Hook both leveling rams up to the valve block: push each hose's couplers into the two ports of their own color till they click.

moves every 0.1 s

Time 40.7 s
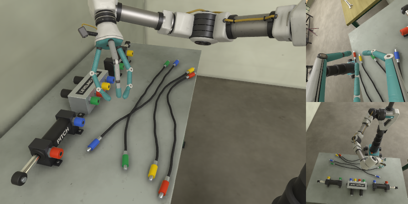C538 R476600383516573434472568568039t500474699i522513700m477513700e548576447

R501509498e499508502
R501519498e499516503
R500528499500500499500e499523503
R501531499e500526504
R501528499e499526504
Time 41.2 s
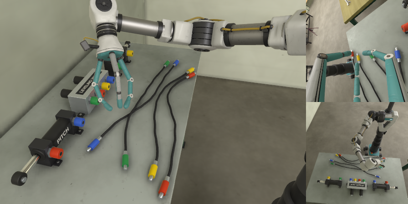C538 R476609383516573434473568568039t500474699i522513700m477513700e548583449

R501524498e499526504
R501523499e498526504
R501523499e498526504
R501523499e498526505
R501518498e497525505
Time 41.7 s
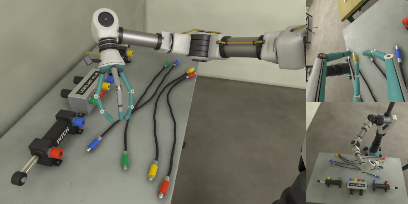C538 R476621383516573434473568568039t500474699i522513700m477513700e547595451

R501511498e497519505
R501503498500500501500
hold
hold
hold
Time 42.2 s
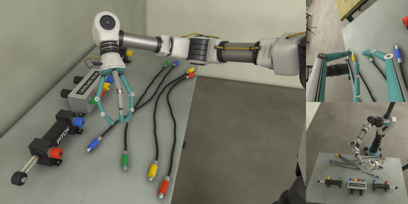C538 R477622383516573434472568568039t500474699i522513700m477513700e547599452

hold
hold
R502504501500502499500
R502510503499504498500
R503520507497508496500
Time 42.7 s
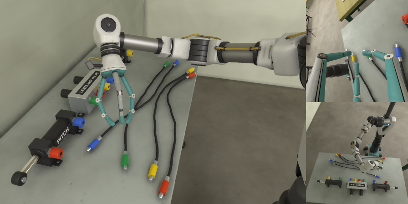C538 R477625384515572433475569568039t500474699i522513700m477513700e548600453

R503529511495511495500
R504539514494514494500
R504544516494514495500
R504542514495512496500
R504537512496508497500
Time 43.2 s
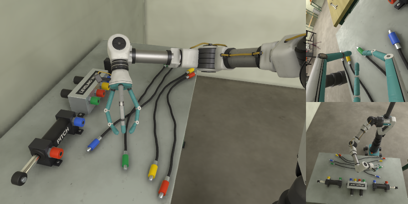C538 R477640389508566425492575566039t500474699i522513700m477513700e559610457

R503526508
R502517505499502499500
R501508502
hold
hold
